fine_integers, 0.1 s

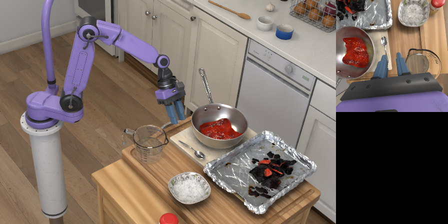R 519 -43 194, 36 -32 -88, -66 -75 1, 26. Camera 561 -1404 1324, -5 78 -63, 99 10 6
51853,-4285,19421,26942,-10124,6863,2619

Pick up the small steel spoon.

53454,-2941,17135,27338,-9905,6647,2619
